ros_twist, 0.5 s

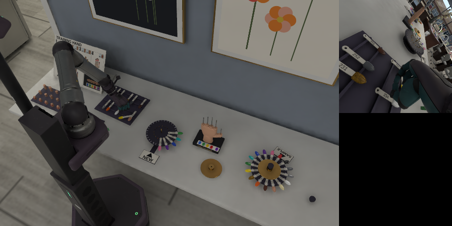R 427 109 30, -14 -2 -99, 9 -100 0, 0, tips 18 38 106, 20 51 105, 7 45 62, -10 43 56, -22 42 51. Base. Camera -384 -880 1501, 50 39 -78, 57 -82 -4

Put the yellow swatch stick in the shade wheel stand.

twist: {linear: {x: 0.000, y: -0.001, z: -0.012}, angular: {x: 0.00, y: 0.00, z: 0.00}}
gripper: {position: 0.000}
thumb: {thumb_x: -0.001, thumb_y: 0.005, thumb_z: 0.001}
index: {index_x: 0.000, index_y: -0.005, index_z: 0.002}
middle: {middle_x: -0.002, middle_y: -0.004, middle_z: 0.021}
ring: {ring_x: 0.002, ring_y: -0.006, ring_z: 0.017}
little: {little_x: 0.001, little_y: -0.006, little_z: 0.014}
cmd_vel: {linear: {x: 0.000, y: 0.000}, angular: {z: 0.000}}
